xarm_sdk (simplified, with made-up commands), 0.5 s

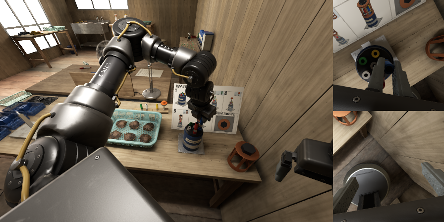R 369 -126 359, 19 -23 -95, 6 -97 25, 110. L 541 190 225, 38 -6 -92, -15 -99 0, 14. Head 40 41. Camera 115 54 633, 58 49 -65, 64 -76 0
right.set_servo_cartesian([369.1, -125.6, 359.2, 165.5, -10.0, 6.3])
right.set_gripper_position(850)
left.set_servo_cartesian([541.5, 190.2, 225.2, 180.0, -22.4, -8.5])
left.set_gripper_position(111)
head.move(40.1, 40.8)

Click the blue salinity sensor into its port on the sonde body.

right.set_servo_cartesian([369.2, -125.3, 359.2, 165.5, -10.0, 6.3])
left.set_servo_cartesian([541.4, 190.0, 212.4, 179.5, -22.1, -8.3])
left.set_gripper_position(2)
